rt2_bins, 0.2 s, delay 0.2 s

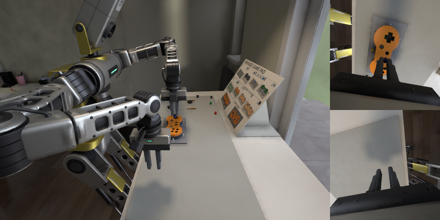R 292 -305 82, 0 0 -100, -100 5 0, 20. L 359 14 98, 0 1 -100, 100 -5 0, 10. Base. Camera 370 -725 470, -7 90 -43, 100 4 -7

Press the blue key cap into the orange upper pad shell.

0 128 128 128 128 128 128 209 125 112 125 128 128 128 254 128 128 128
